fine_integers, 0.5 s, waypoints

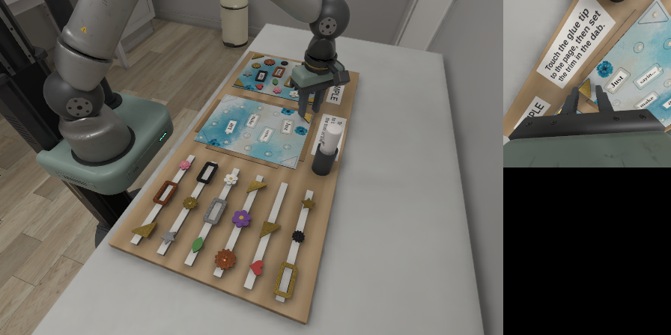R 546 227 53, 0 0 -100, -71 -71 0, 32. Camera 592 -349 503, -21 59 -78, 94 34 1
54603,22676,5296,29020,-12030,50,3202

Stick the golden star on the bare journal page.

54308,13167,8221,29576,-10672,67,3602
